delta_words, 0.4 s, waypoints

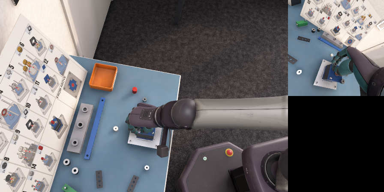R 32 818 260, 1 100 0, -95 1 32, 7, tips 15 36 124, 25 56 126, 6 59 125, -10 42 57, -22 42 51. Base. Camera 925, 5 91 42, 100 -6 0

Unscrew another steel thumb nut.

R away 2 ccw 35 tipleft 1 close 7t500508498i498495498m500496498r500501499l500500500 B500500500
